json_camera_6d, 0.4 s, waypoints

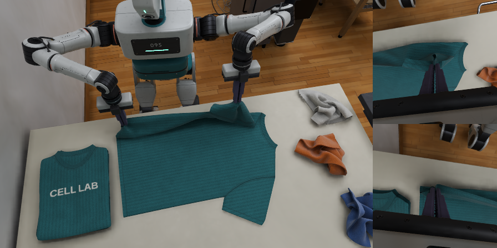R -267 -9 1116, 3 52 86, 99 -15 6, 3. L 205 -102 1059, 6 65 75, 99 -15 6, 5. Base. Camera 1871, -2 -46 -89
{"right": {"position": [-0.267, -0.009, 1.116], "rotation": [-0.157, -0.844, 0.514, 0.987, -0.148, 0.058], "gripper": 0.003}, "left": {"position": [0.205, -0.102, 1.059], "rotation": [-0.150, -0.742, 0.654, 0.987, -0.149, 0.057], "gripper": 0.005}, "base": [0.000, 0.000, 0.000]}

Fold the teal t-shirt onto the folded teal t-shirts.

{"right": {"position": [-0.268, -0.036, 1.131], "rotation": [-0.158, -0.845, 0.510, 0.987, -0.149, 0.059], "gripper": 0.001}, "left": {"position": [0.204, -0.129, 1.073], "rotation": [-0.150, -0.744, 0.651, 0.987, -0.149, 0.057], "gripper": 0.004}, "base": [0.028, 0.000, -0.001]}
